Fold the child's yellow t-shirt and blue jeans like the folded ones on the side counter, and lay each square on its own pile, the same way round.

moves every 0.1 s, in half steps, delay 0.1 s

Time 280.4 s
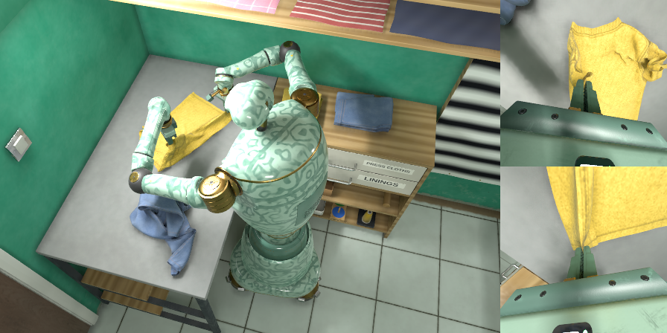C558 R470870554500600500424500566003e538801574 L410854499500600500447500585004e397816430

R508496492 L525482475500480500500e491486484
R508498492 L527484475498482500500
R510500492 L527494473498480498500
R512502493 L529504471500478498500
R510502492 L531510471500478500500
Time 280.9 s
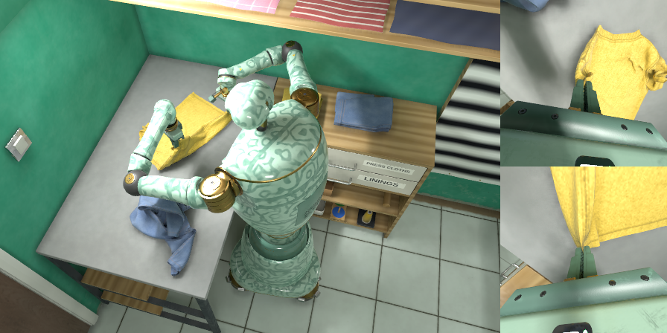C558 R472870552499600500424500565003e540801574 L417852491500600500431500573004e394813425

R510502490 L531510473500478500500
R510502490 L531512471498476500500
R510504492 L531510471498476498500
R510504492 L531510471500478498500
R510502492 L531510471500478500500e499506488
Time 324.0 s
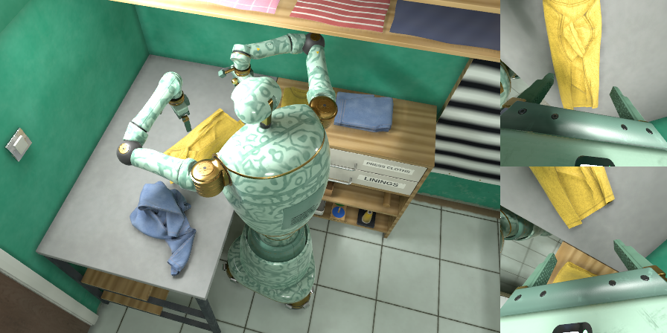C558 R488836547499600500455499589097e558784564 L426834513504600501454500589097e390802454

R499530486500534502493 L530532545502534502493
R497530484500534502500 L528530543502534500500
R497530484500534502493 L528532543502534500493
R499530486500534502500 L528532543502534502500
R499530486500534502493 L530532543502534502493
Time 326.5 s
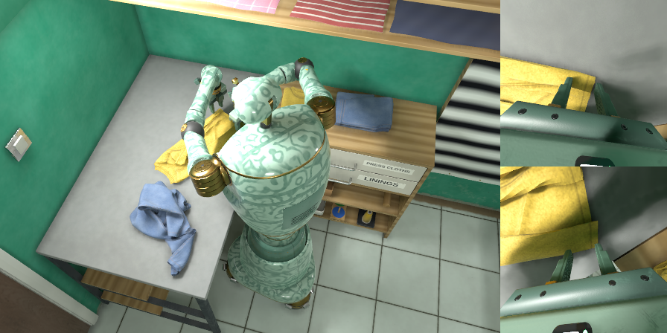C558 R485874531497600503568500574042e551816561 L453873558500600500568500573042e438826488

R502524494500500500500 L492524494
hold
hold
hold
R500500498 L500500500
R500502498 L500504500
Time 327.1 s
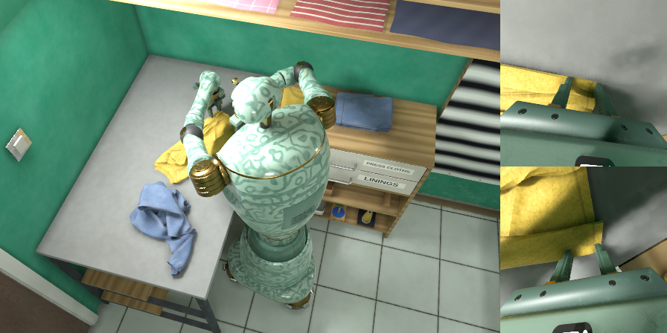C558 R485878530497600503568500574042e551817561 L452877557500600500568500574042e437827487

R500506498 L502506500
R500506500 L502506498
R500506500 L500506498
R500506500 L500506500
R500506500500500500495 L500506500500500500495
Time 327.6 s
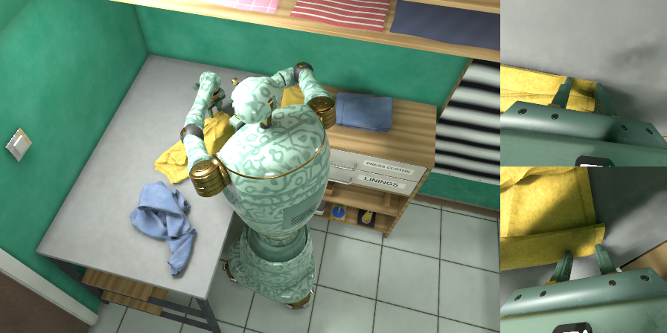C558 R485879530497600503568500574042e551818560 L452878558500600500568500574042e438827487

hold
R500506500 L500508498
hold
R500506500498500500495 L498506498500500500495
hold
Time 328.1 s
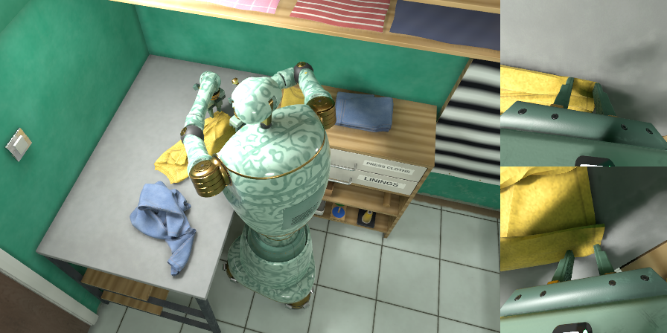C558 R485879530497600503568500574033e551818560 L452878558500600501568499573033e437828487

L498508498
hold
R500506500500500498495 L498508498498500500495
hold
R500506500498500500500
L500506500
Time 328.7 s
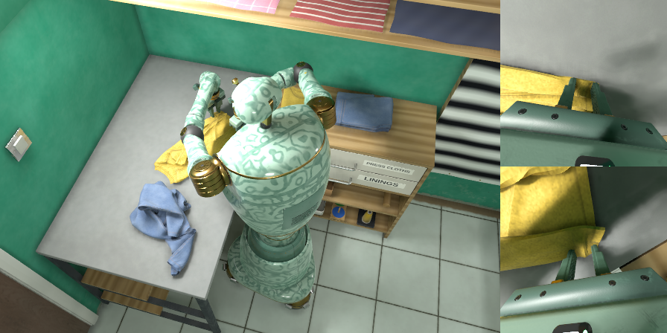C558 R485879530497600503568500574029e551818560 L452878557501600500568499573029e438828487

R500506500498500500495 L500506500500500502495
hold
L498508498
hold
R500506498500500500494 L498508498500500500494
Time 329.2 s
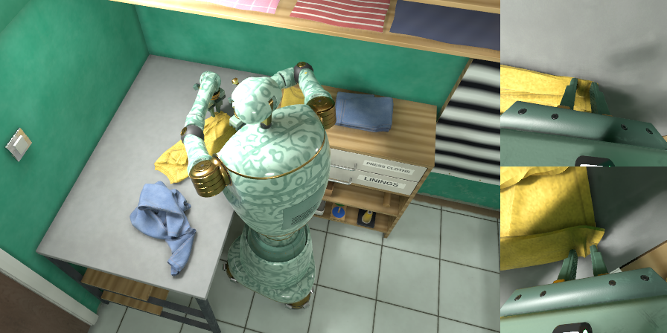C558 R485879530497600503568500574025e551818560 L452878558500600501568499573025e438827487

hold
hold
hold
R500506500498500500495 L498506498498500502495
L498508498
L498508498
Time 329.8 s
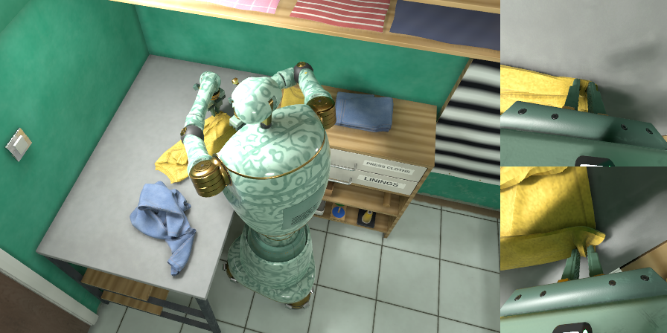C558 R485879530497600503568500573016e551818560 L452878558500600500568500573015e438827487

R500508500
R500500500500500500500 L500500500500500500500
hold
hold
hold
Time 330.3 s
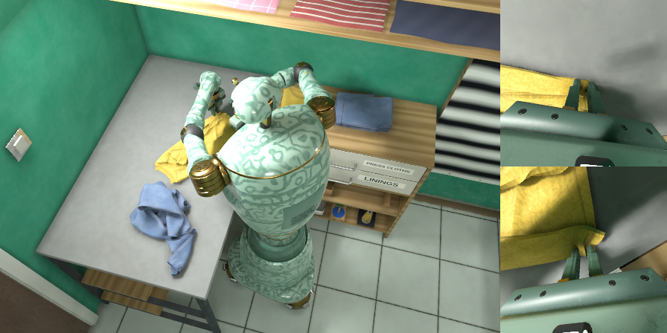C558 R485879530497600503568500573015e551818561 L452878558500600501568500573015e438827487

hold
R500502500500500500493 L500502500500500500493
R500500500500500500493 L500502500500500500493
R500500500500500500495 L500502500500500500495
R500502500
hold
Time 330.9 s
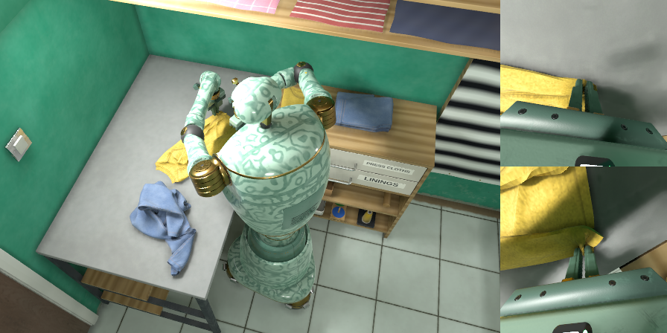C558 R485879530496600503568500573005e551818561 L452878558500600500568499573003e438827487

hold
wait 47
R500484498502500498500 L496486496
R498468496504500498500 L492470492502500498500
R494458492504500498500 L492458492504500496500
R492456490504500496500 L492456490
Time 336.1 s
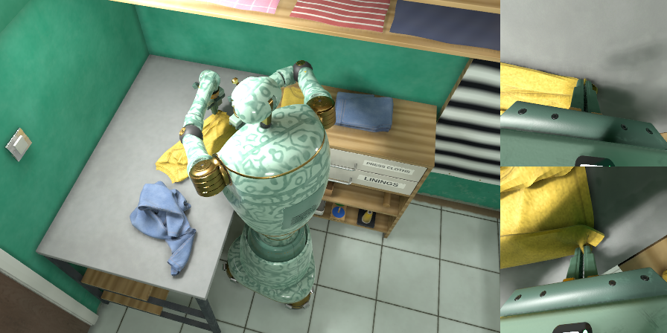C558 R485875530497600505568498573005e549814561 L451874557501600502568498573003e434827486

R491456488 L491456488502500498500
R487458485502500496500 L489458487502500496500
R485460483504500496500 L485460483502500496500
R483460479504500496500 L483460481504500496500
R479462477502500496500 L481462477504500496500
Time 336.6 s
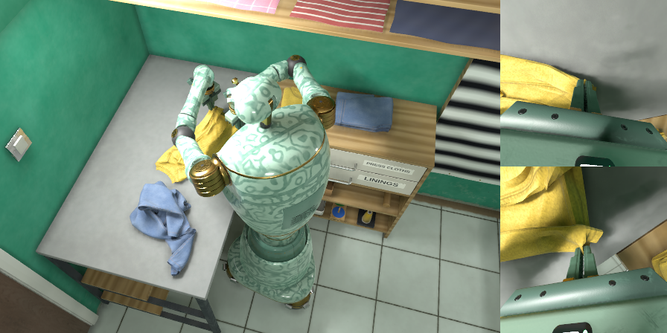C558 R481863526500600508568494573005e540807561 L448863553504600505568494573003e426826483

R477464475502500496500 L479464475502500496500
R475466473504500496500 L475466475502500496500
R473468471504500496500 L473468473502500496500
R471470469504500496500 L471472469502502496500
R471474469 L473474469502502496500
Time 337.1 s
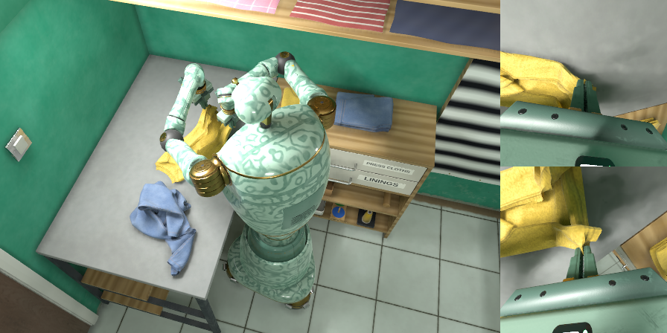C558 R474854519504599512567489573005e527800557 L441853547507599508568489573003e415824477

R470476467502500498500 L472476467502500498500
R468478464504500496500 L468478466502500498500
R464480462504500496500 L466480464504500496500
R464484462502500496500 L466482462504500496500
R464486462502500498500 L466486462502500496500e468504462
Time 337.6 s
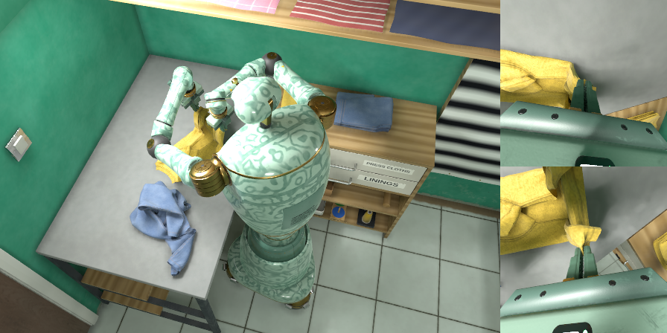C558 R465848510507599515567484572005e513794549 L432847537510599512567484572003e405822467

R464488462504500498500 L466490462502500496500e472506463
R464492462504500496500 L466494462502500496500e472506459
R464496460 L464494462504500496500e474506457
R464498460502500498500 L466498462e476508457
R468500464504500498500 L470500465502500498500
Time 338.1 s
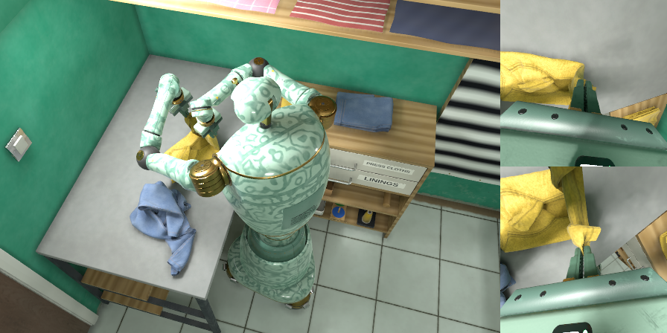C558 R453846499511598518567480572005e501792537 L422845526513598515567480572003e397824456

R479500477 L481500479
L494500492
R502500500 L500500500500500500500
hold
hold
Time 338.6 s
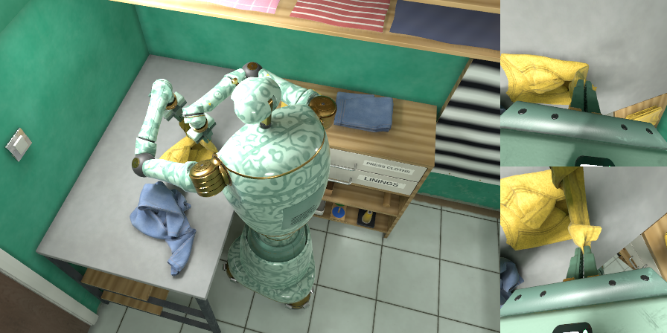C558 R451846496511598519566479572005e498791534 L419846523514598516567479571003e395825453

hold
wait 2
L502498500
R502498502 L504498502 B500500502
R506498506500502500500 L508500506500502500500 B500500504
R508500506 L510500510 B500500506
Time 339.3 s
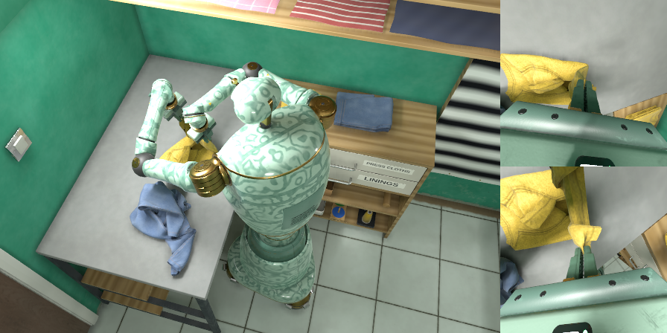C558 R451846496511598519567479572005e498791534 L419846524514598516567479571003e396825453

R508500506500504500500 L511498513500504500500 B500501508
R510498508 L515498513 B500501510
R511498513500504498500 L515500515502504500500 B500501512
R513500515500506498500 L519498519502506500500 B500501513
R515500515500506500500 L521498523500506500500 B499501514
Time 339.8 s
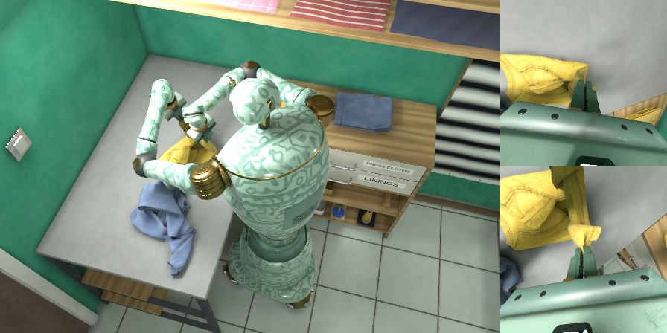C558 R451846496511598519566478572005e496792536 L419846524514598516567479571003e397825452

R517498517500506500500 L521498525500506500500 B499501516
R517498519500508500500 L525498525500508500500 B500501518
R519500519500508500500e515510519 L527500527502508500500 B500501519
R519500521500508500500 L529500529502508500500 B500501520
R521498521502508500500 L531498529500508500500e526502535 B499501521
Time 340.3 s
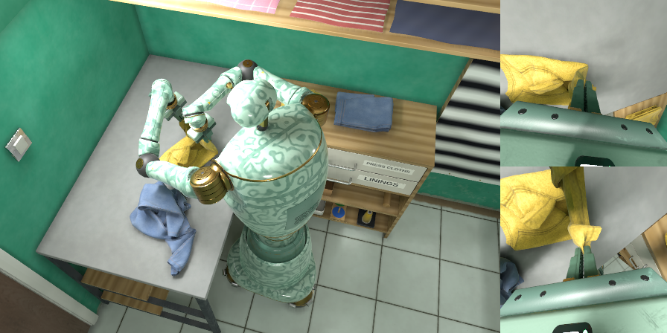C558 R451846496511598519566479572005e493793539 L419846524515598516567479571003e400824451

R523498523502510500500 L531496531500508500500 B499501522
R523500523500510500500 L532498534502508500500 B500501523
R523500525500510498500 L532500534502510500500 B500501523
R523500525500508498500 L530500535500510500500 B500502523
R523498523500508500500 L532498534500510500500 B499502524
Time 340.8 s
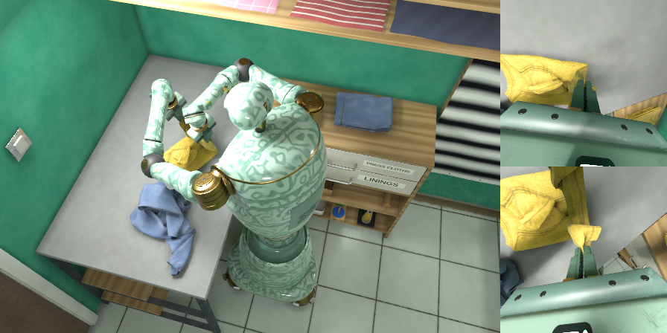C558 R451846496511597519566478572005e489793543 L419846524515598515567479571003e406823451

R523498525500510500500 L534498534502510500500 B499501524
R525498525500510500500 L534498536502508500500 B500501524
R525500525500510500500 L534498538502508500500e532498538 B500501524
R521500525500510500500 L532498536500510500500e534498538 B500501524
R523498523500510500500 L533498532500510500500 B499502523
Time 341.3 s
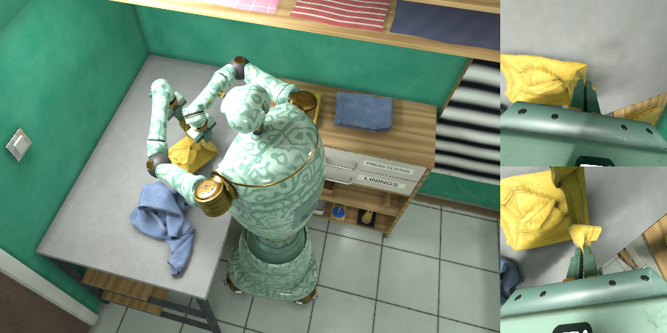C558 R451846496511598519567479571005e484794546 L419846524515598516567478571003e412822450

R523498523500508498500 L533498532502508500500 B499502522
R521500521502508498500 L529498529502508500500 B500501521
R521500521502508500500 L529498531500508500500 B500501521
R519500521500508500500 L527500529500508502500 B500501520
R519498519500508500500 L527498525502508502500 B499501518
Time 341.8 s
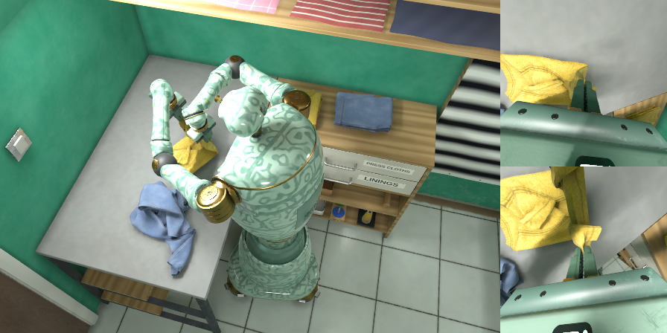C558 R451846496511597519566478572005e480795548 L419846524515598515567479571003e417820449

R517498517500506500500 L523498523502506500500 B499501517
R515498517500506500500 L521498523500506500500 B500501516
R513500515500506500500 L519498521500506500500 B500501514
R511500513 L517498519 B500501512
R512498511500504500500 L515498515502504500500 B500501511
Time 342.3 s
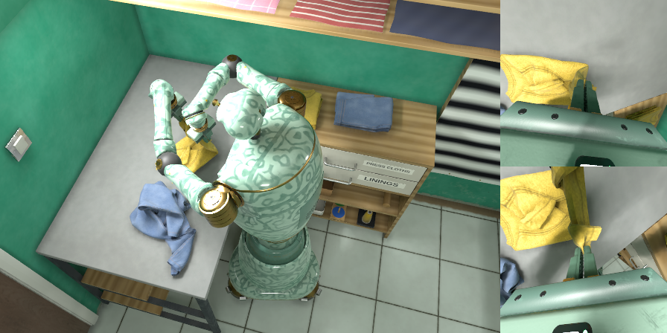C558 R451846496511598519566479572005e478795549 L419846523514598516566479572003e421817448

R510498508 L513498513 B500500509
R508500506500504498500 L510500510500502500500 B500500507
R506500504 L508498508500502500500 B500500505
R504498502 L506498504 B500500503
hold
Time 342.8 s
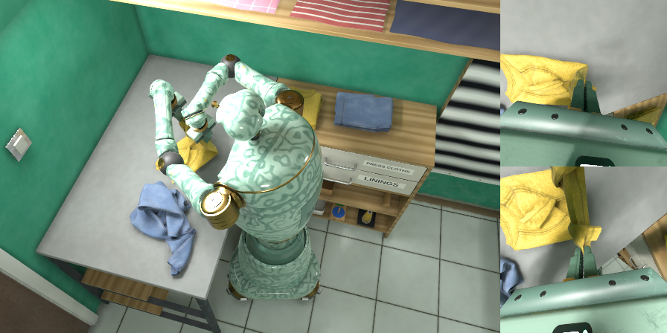C558 R451846496512597519566478572005e476796550 L419846523514598516566478572003e423816448

hold
R500500500
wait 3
R490510490502500498500 L492508490502500498500e487508485
R479520479506500496500 L483518481504500496500e473514471
R473522473506500496500 L477524477506500494500e473520469
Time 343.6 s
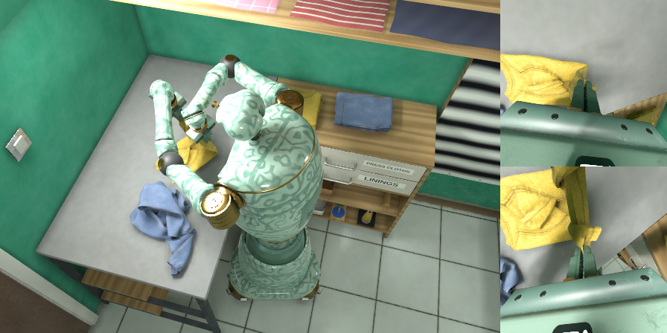C558 R449848495513597520566477572005e473796547 L418847522515597517566477572003e420818445

R473522473506500496500 L477524477506500492500
R475528475508500494500 L479526477508502492500
R475532471510500492500 L475532473508500490500
R473532469510500490500 L471534469510500490500
R473532471508500490500 L473532471510500490500
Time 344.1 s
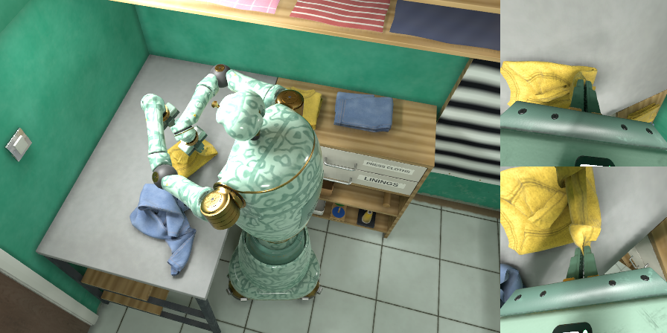C558 R442856487519594528564467569004e464798534 L411855516522594524564467569003e416827435

R479534475508500492500 L477532475510500490500
R483534479510500492500 L483532481510500490500
R483532479510500492500 L485534481510500490500
R485530481508500492500 L485532481508500492500
R491528488506500494500 L489528487506500494500
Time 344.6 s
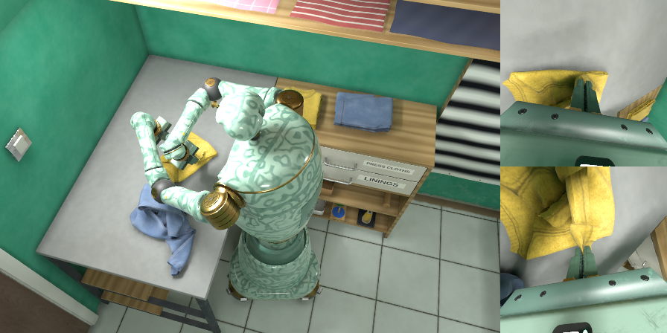C558 R436865481527589536561455565004e458801520 L406864509531589533561455565003e415836426

R494524492504500496500 L494522494506500496500
R496520494504500498500 L496520494504500498500
R496516494502500498500 L496516494504500498500
R498510496 L498510496
hold
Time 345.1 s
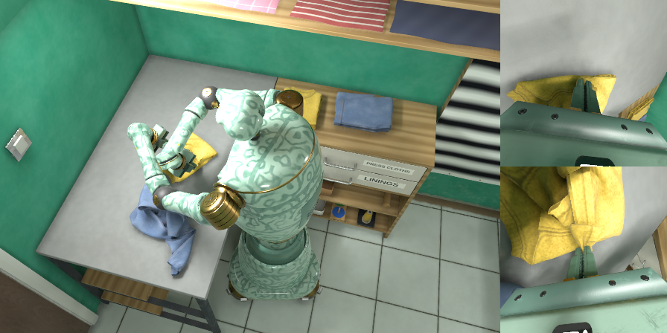C558 R434871479530587540559450563004e457804515 L404870507534587537559450563003e416839424

hold
hold
hold
hold
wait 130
L502500500500500498500e494494498
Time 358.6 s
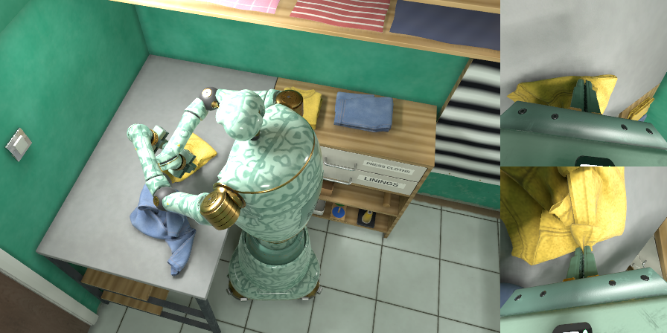C558 R434871479530587540559451564004e457804515 L404870507534587537560450563003e416839424

Le484488491
R500500498502500500500 L498498498e481486487
R494500494502500498500 L490500490e487492485
R491502488502500498500 L487502483502500498500e493500484
R489504485502500498500 L483504479
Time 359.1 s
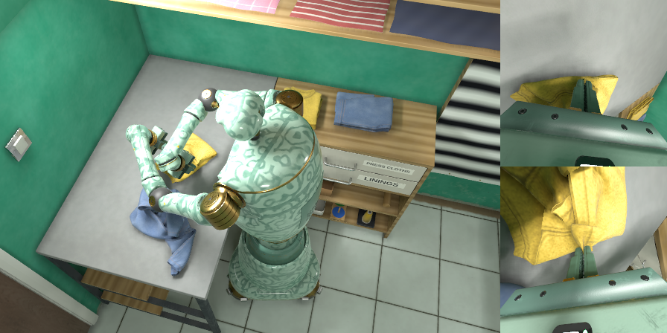C558 R433872478531586541559449563004e456804512 L402871506535586537559449563003e413837421

R487504483502500498500 L481504481502498496500
R487502483504500498500 L481504481
R489502485504500498500 L483504481502500498500
L491500488
R498500498 L498500496
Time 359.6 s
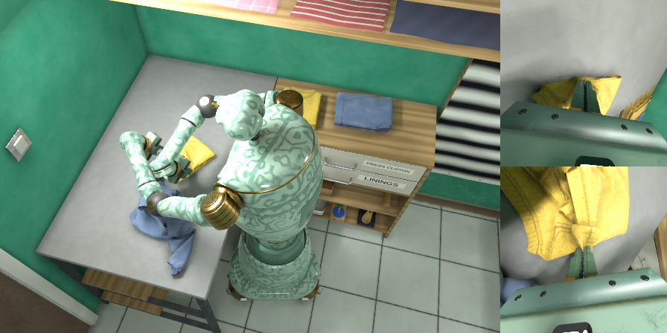C558 R430872474532584543558446562004e455804505 L398872501536585539557447562003e411838417

hold
hold
R500502498498500500507 L500500498500500502510
R500504498496500502518 L498502498498500504520
R500504498496500504500 L498504498
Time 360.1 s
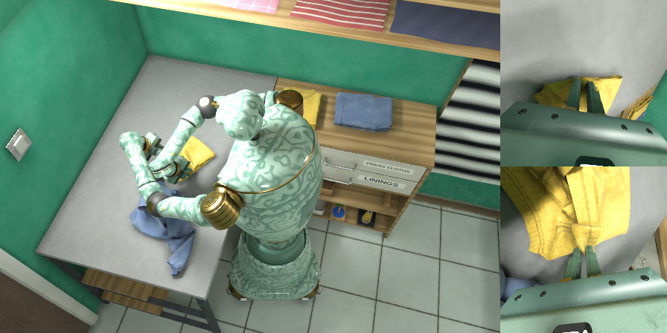C558 R429873474532585542558448562022e455805506 L397872501535586538558448563023e411838417

R498502496496500504500 L498504496496500504500
R492502490490500508500 L494504490492500510500
R489502485485500513500 L489502485485500513500
R487500483483500517500 L487500485483500515500
R485500483483500517500 L487500485483500515500
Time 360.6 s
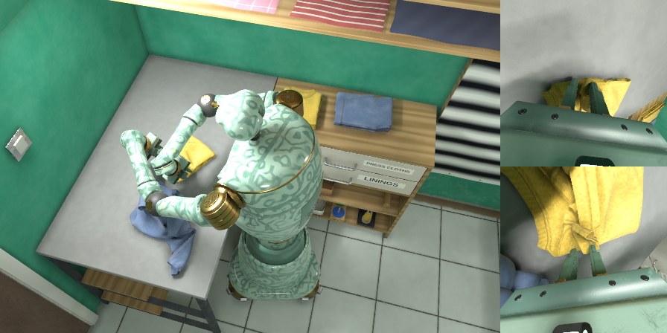C558 R427874471522593531563462568022e456807510 L395873498526592528563462568023e410836417

R483500483483500515500 L487500483483500517500
R483500481483500515500 L485500483483500517500
R481500477479500519500 L481500479479500519500
R477500475477500523500 L477500475475500521500
R475500473475500525500 L475500473475500523500
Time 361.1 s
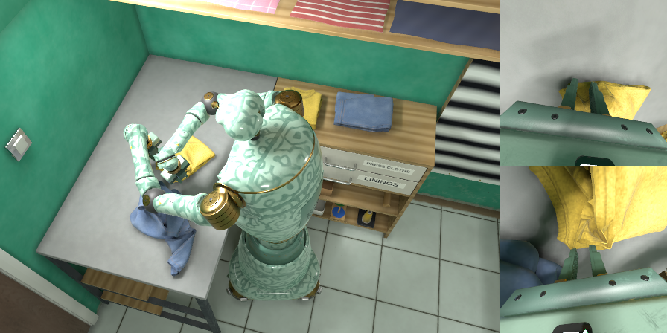C558 R422874466507599515567484572022e459812516 L390874493511599511567484573023e408831419

R475496473475500523504 L477494473475500523503
R483480481479500519500 L485480481479502519500
R492462490483500515504 L492464490483502515505
R496456496487500513500 L496456494487500513500
R496460496487500511500 L496458494487500511500
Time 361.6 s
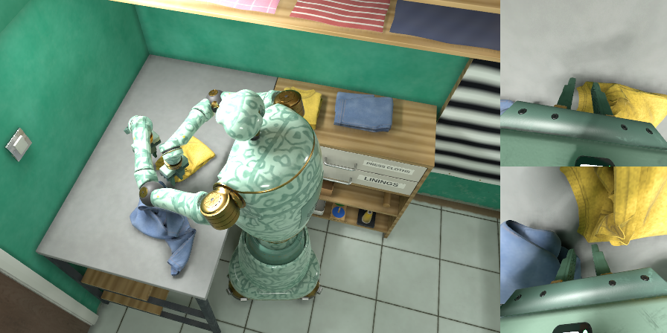C558 R417867461489599496567511573030e462816524 L386866488493599493568510573031e406824422

R498476496492500508500 L498474496492500508500
R500490500
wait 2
R502500498
hold
R502500498
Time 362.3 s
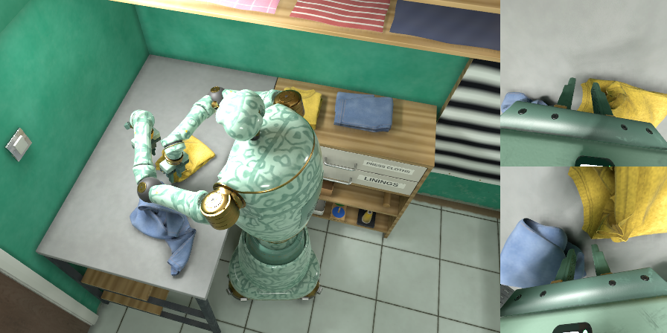C558 R417865461487599493567514573030e463816525 L385864488490599490568514572031e405821424

R502500496
hold
hold
hold
R519490517502500494506 L521492513504500496506
R536482534506500490513 L545482528506500492513
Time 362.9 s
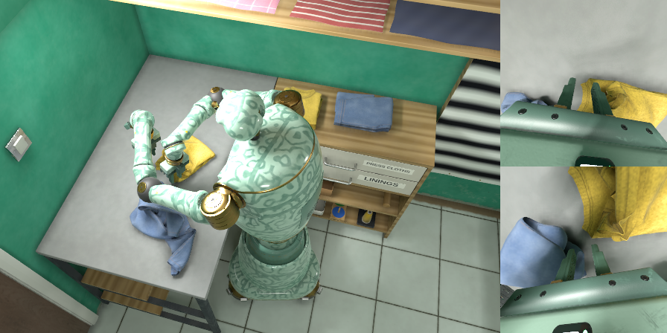C558 R419864462488599494568512573034e463815526 L387863489492599491568512573037e406821424

R542480542507500488500 L554478537508500490500
R542480540507500486507 L554480535508500490507
R540480540507500488500 L553480532508500492500
R536482536507498488500 L549480530508500492500
R525488523 L531486521
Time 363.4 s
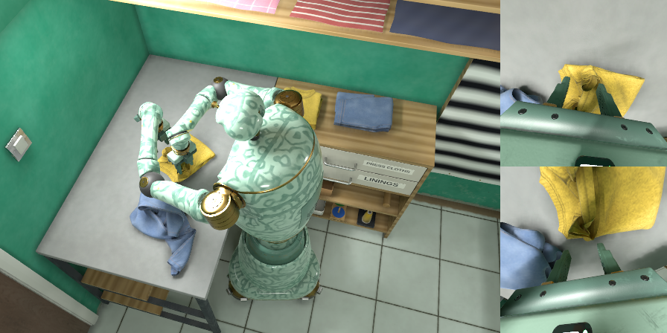C558 R429859472499600500568501573050e466809535 L401858498499600499568501573051e408819429

hold
R502498500 L500500498
L500500498
R500502500500502500503 L500502500500500500506
R500516500 L498516502
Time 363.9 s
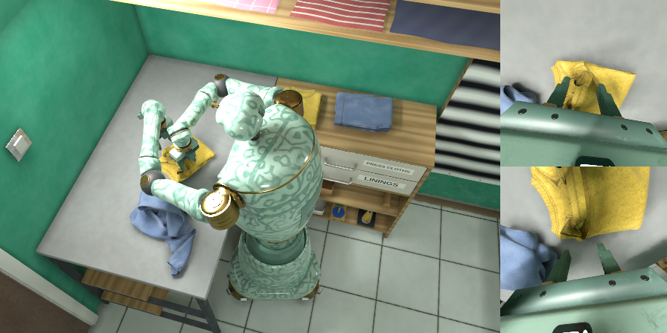C558 R431859474500600500568500573053e467808536 L402858499500600500568500573057e408819430

R498530500 L494532504502500500507
R498538500 L492538506
R498538500 L492538506
R500536500 L498536504500498500500
R500532500 L500534500
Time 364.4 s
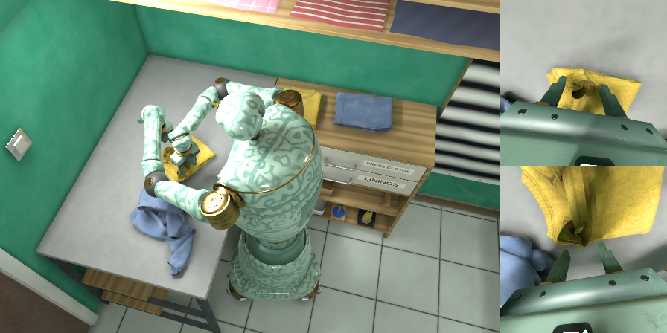C558 R430868474500600500568500573053e468814535 L401868501500600500568500573064e411825430

R500530500 L500532498e512524499
R500528500 L500528500
R502518500 L502518500
hold
hold
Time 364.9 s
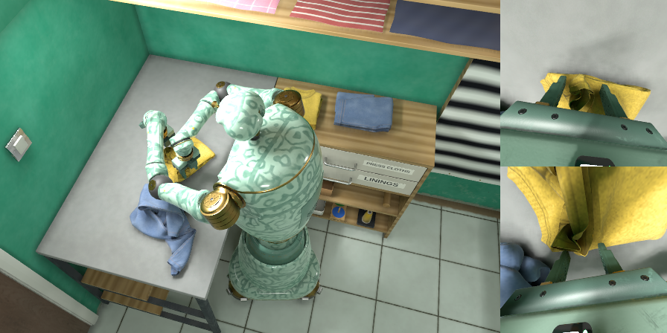C558 R430874474500600500568500573053e469818535 L401874501500600500568500574064e413829430

R500498498500500500487 L500498500500500500483
hold
R500498500
hold
R500498500500500500486 L502498498500500500490
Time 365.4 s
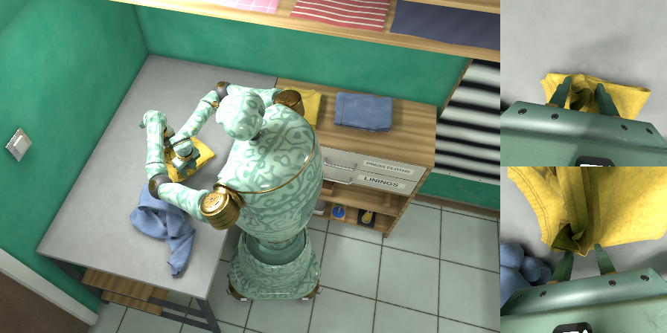C558 R430874474500600500568500573040e468817535 L400874501500600500568500574047e413829430

L502498498500500500490
L500500500500500500492
L500500500
hold
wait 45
R502500500500500500490 L502498500500500500490
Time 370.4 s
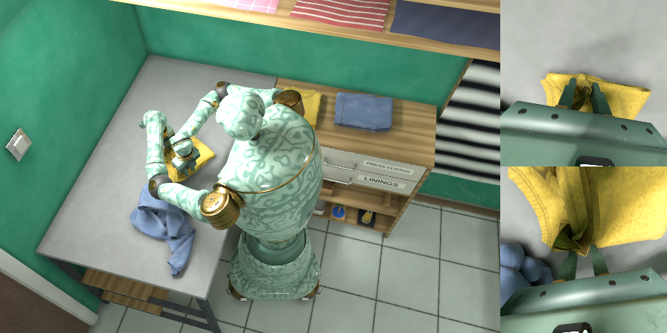C558 R430874474500600500568500573026e468817535 L400874501500600500568500574029e413829430

R502500500500500500490 L502498500500500500490
R502498498500500500496 L500498500500500500496
R500498498
hold
hold
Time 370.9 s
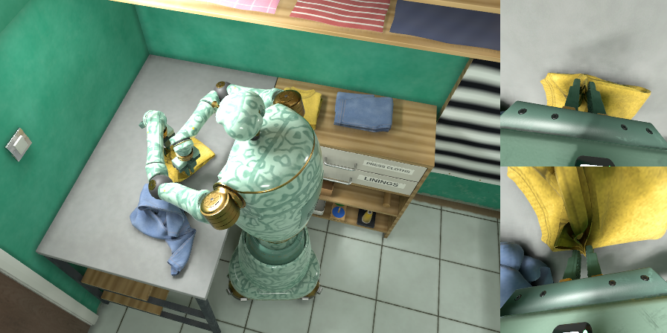C558 R430874474500600500568500573012e468817535 L400874501501600500568500574015e413828430

R502498500500500500494 L502498498500500500493
R502498500500500500494 L502498498500500500493
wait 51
R500498500
hold
R500498500
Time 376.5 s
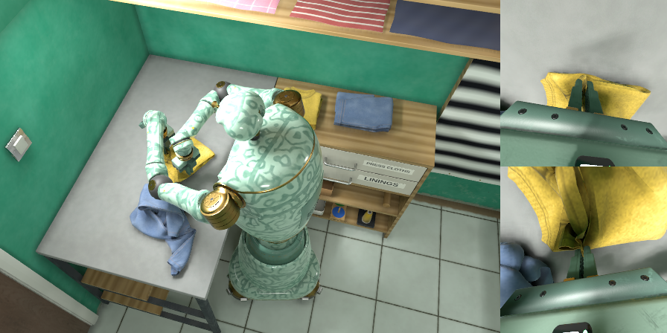C558 R430874474500600500568500573004e468817535 L401873501501600500568500574008e413828430

hold
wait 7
R498496494506500494500 L494494496508502494500
R495492488510500490500 L488488493515502489500
R491490484513500489500 L486486489517500485500
R493490486515500489500 L488488491517500485500
